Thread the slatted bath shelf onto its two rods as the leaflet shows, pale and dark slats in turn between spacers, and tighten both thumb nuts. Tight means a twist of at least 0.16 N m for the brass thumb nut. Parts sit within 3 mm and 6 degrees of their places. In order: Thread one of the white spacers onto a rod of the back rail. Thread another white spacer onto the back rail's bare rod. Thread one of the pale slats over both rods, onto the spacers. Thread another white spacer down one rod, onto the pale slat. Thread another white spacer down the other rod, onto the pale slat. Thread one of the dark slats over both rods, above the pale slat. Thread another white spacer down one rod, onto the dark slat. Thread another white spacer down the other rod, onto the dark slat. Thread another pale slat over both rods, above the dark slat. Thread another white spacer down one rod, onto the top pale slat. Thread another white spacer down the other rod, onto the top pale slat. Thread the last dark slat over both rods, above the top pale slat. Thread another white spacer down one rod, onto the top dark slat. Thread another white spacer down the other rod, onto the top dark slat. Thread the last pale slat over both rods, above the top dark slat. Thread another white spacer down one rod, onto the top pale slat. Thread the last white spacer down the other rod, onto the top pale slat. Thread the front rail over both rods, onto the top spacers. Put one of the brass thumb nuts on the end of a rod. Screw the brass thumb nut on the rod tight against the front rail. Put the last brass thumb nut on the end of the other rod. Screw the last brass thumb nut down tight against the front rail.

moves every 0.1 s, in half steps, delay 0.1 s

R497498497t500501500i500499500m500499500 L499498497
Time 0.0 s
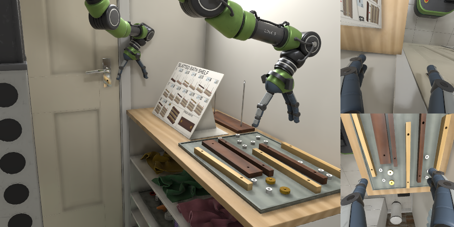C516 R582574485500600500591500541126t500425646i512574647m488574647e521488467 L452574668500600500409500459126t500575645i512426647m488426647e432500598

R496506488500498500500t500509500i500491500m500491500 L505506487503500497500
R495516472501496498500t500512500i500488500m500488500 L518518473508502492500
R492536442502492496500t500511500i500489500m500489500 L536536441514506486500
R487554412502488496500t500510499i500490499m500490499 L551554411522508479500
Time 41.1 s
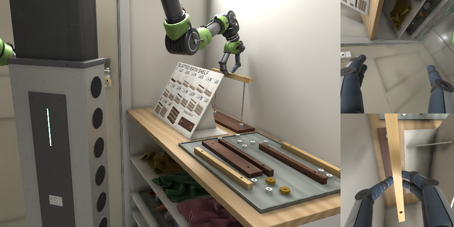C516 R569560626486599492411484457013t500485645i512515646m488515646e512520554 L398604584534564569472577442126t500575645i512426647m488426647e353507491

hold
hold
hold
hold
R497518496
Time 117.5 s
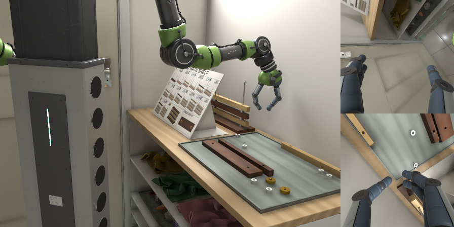C516 R597584561489599498401489510022t500480645i512519647m488519646e508529528 L398604584534564569472577442126t500575645i512426647m488426647e353507491

R544530369499530493500
R544532369499530493500
R542534368499530493500
R544534369499530493500
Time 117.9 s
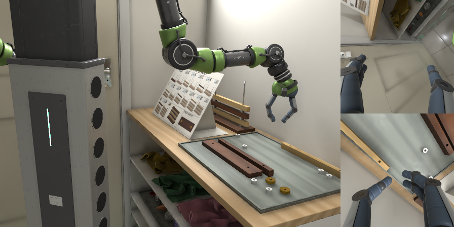C516 R605590539492600500404492527022t500480645i512519647m488519646e509529524 L398604584534564569472577442126t500575645i512426647m488426647e353507491

R543534371499532493500
R543534371497532494500
R545534372497532494500
R545536372497530494500
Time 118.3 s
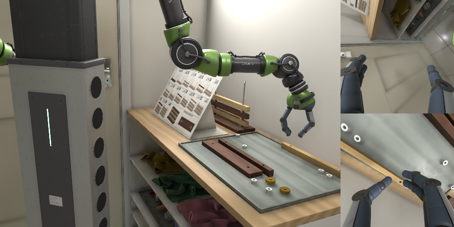C516 R613596517496600501411496544022t500480645i512519647m488519646e514528520 L398604584534564569472577442126t500575645i512426647m488426647e353507491

R544534374497530494500
R541532383498528495500
R535528398497524496500
R527518426497518496500
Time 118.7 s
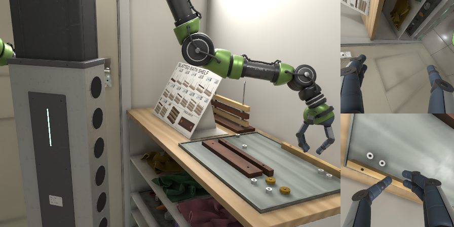C516 R621602496499600501419498559022t500480645i512519647m488519646e523524515 L398604584534564569472577442126t500575645i512426647m488426647e353507491

R517510452497512496500
R509506471
R503504481498504499500
hold
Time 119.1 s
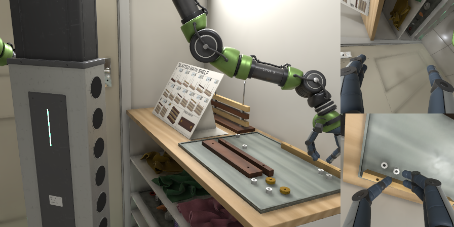C516 R624605488500600500424500565022t500480645i512519647m488519646e530521511 L398604584534564569472577442126t500575645i512426647m488426647e353507491

R500500496
R501498498
hold
hold
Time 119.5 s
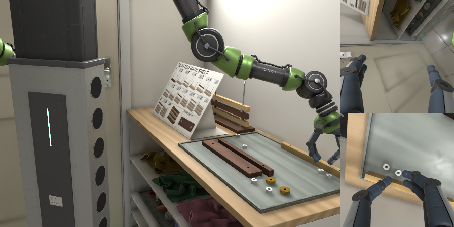C516 R624605486500600500424500565022t500480645i512519647m488519646e531520511 L398604584534564569472577442126t500575645i512426647m488426647e353507491

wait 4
R498498504
hold
R498498504
hold
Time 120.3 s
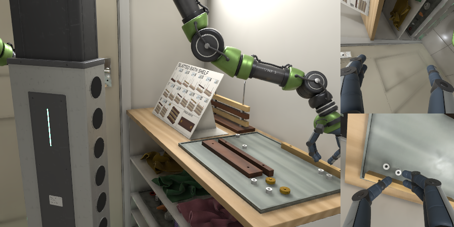C516 R625605487500600500424500565022t500480645i512519647m488519646e531520511 L398604584534564569472577442126t500575645i512426647m488426647e353507491

hold
R497520501500502500500
R499540502
R499550502
R497546501t500504500i500496500m500496500
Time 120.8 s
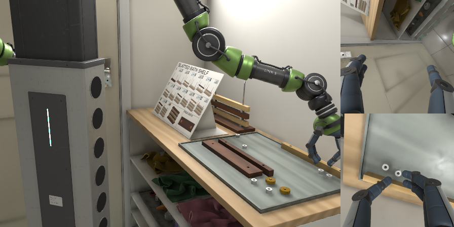C516 R625608487500600500425500566022t500480645i512519647m488519646e532519511 L398604584534564569472577442126t500575645i512426647m488426647e353507491

R497530501i500495500m500495500
R497516501t500505500i500495500
Rt500505500i500495500m500495500
Rt500505500i500495500m500495500
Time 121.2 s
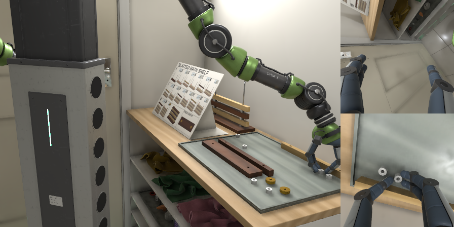C516 R625614487500600500425500566014t500484645i512515647m488515646e536517510 L398604584534564569472577442126t500575645i512426647m488426647e353507491

Rt500505500i500495500m500495500
Rt500499500i500500499m500495500
Rt500503499i500497499m500498499
R496494503t500507497i500495498m500496498
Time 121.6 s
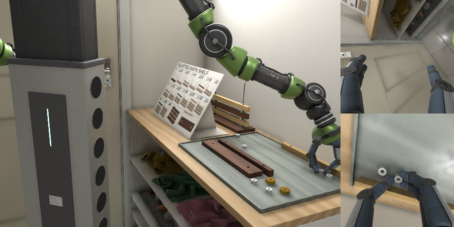C516 R625614487500600500425500566009t500486646i512512647m488511647e537517510 L398604584534564569472577442126t500575645i512426647m488426647e353507491

R494468511t500509497i500494498
R487438527t500506497i500495498
R473416563501498498500
R458408598i500494498m500496498
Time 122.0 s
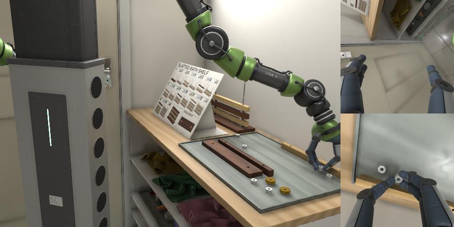C516 R624610488500600500425500566007t500488645i512512647m488511647e532519511 L398604584534564569472577442126t500575645i512426647m488426647e353507491

R449410623500496500500t500506498
R445414634t500507497i500493497m500495497
R445420638i500492497m500495498
R443424642502496501500
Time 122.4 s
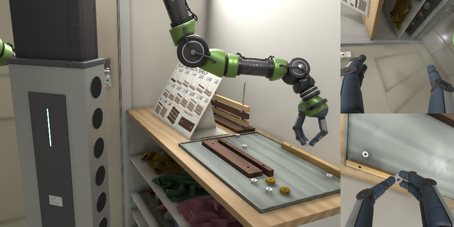C516 R617595506501600500424501565007t500488645i512512647m488511646e518526518 L398604584534564569472577442126t500575645i512426647m488426647e353507491

R445428643
R444430645502496501500
R445428643
R444424640501498503500
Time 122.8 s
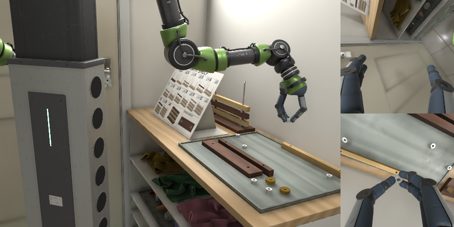C516 R608583530501600500423501563006t500488644i512512647m488511646e509529523 L398604584534564569472577442126t500575645i512426647m488426647e353507491

R445420638501496503500
R445418638
R444420640
R443426642500498500500
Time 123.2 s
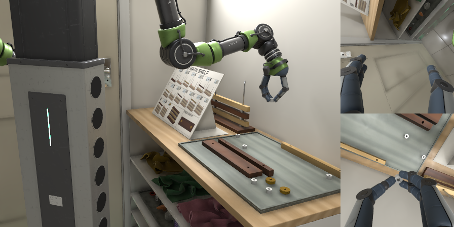C516 R599570554501600500421501562006t500488644i512512647m488511646e508529528 L398604584534564569472577442126t500575645i512426647m488426647e353507491

R443434646500496500500
R444442647
R448454636501496503500
R456466617
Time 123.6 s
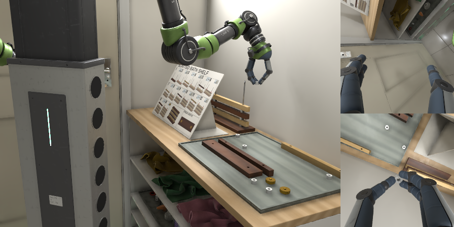C516 R589558578501600499420501560006t500488644i512512647m488511646e510527537 L398604584534564569472577442126t500575645i512426647m488426647e353507491

R466478586
R477486558502498501500
R486494534
R491496520
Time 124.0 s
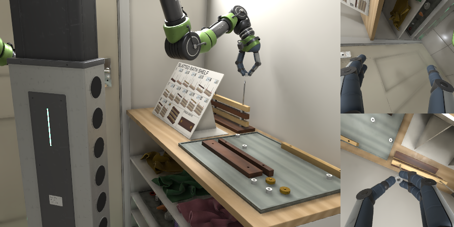C516 R583554595500600499420501559006t500488644i512512647m488511646e512524545 L398604584534564569472577442126t500575645i512426647m488426647e353507491

R494498511
hold
hold
hold
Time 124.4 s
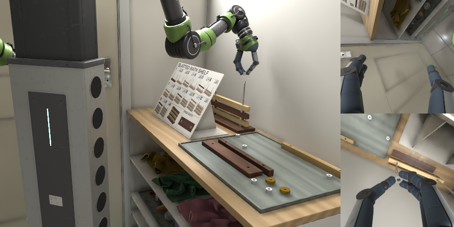C516 R582554598500600500419500559006t500488644i512512647m488511646e512523547 L398604584534564569472577442126t500575645i512426647m488426647e353507491

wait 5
R499498497
hold
hold
R503512495
R505526491
R505532491
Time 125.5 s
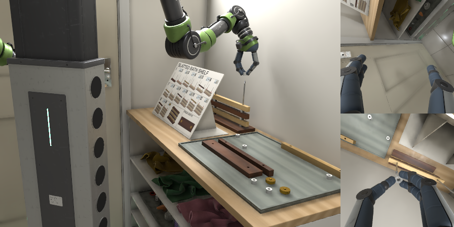C516 R582555597500600500419500559006t500488644i512512647m488511646e513523547 L398604584534564569472577442126t500575645i512426647m488426647e353507491

R503532495
R500532496504500497500
R500534496507500495500
R498542495518500492500
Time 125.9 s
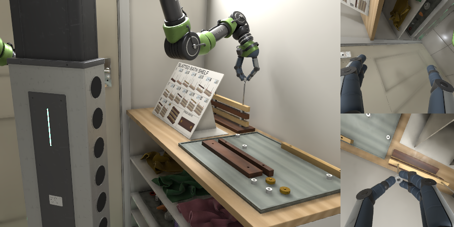C516 R583561597500600501419500559006t500488644i512512647m488511646e512524545 L398604584534564569472577442126t500575645i512426647m488426647e353507491

R497550494530500487500
R494558490536500483500
R494562490540500481500t500506499i500492497m500494498
R494570490537500482500
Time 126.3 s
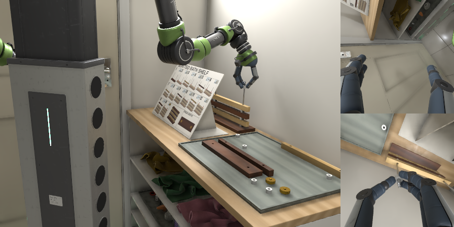C516 R583569596508598517419496558006t500488644i512512647m488511646e506527538 L398604584534564569472577442126t500575645i512426647m488426647e353507491

R495578493533500486500
R497576494521500491500
R497568496
R497546496504500497500
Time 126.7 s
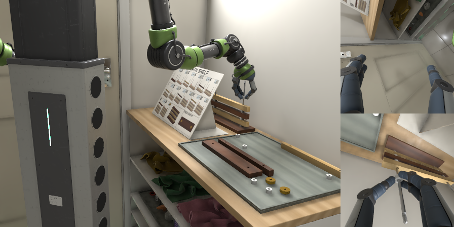C516 R583581596515593533419493558006t500488645i512511646m488512647e498530529 L398604584534564569472577442126t500575645i512426647m488426647e353507491

Rt500505498i500495498m500495498
Rt500502499i500498499m500498499
Rt500499500i500501500m500501500
Rt500498500i500502500m500502500
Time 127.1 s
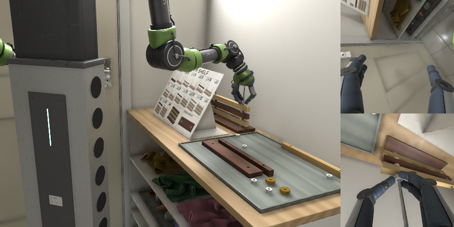C516 R583586596516593534419492558007t500487645i512512646m488512647e497530528 L398604584534564569472577442126t500575645i512426647m488426647e353507491

Rt500497500i500503500m500503500
Rt500496500i500505500m500504500
Rt500492500i500507500m500507499
Ri500506500
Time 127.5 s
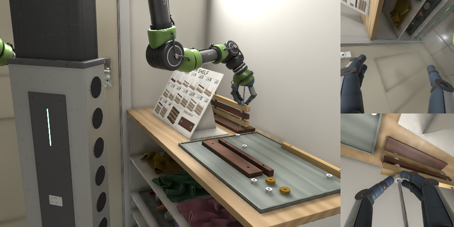C516 R583586595516593534419493558015t500484646i512515646m488517647e497531528 L398604584534564569472577442126t500575645i512426647m488426647e353507491

R500498500
Rm500501500
hold
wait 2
R487478477
